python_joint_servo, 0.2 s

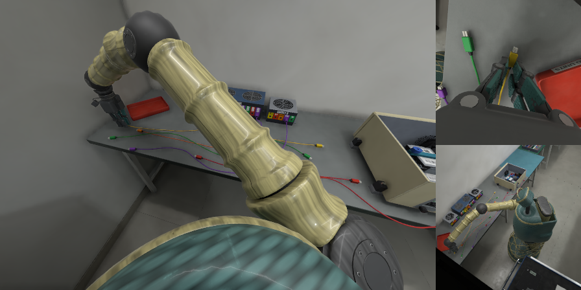R joints 120 -14 24 56 -15 -65 -26, 913 135 40, -1 0 -100, 83 -56 0, 12. Torso joints 478. Base. Head -27 46. Camera 122 -36 527, 61 -31 -72, -45 -89 0
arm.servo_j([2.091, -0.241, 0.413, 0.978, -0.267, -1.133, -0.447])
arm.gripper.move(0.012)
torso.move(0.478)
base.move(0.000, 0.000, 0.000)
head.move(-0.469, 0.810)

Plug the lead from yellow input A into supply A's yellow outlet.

arm.servo_j([2.144, -0.212, 0.403, 1.016, -0.248, -1.147, -0.406])
arm.gripper.move(0.000)
head.move(-0.466, 0.810)
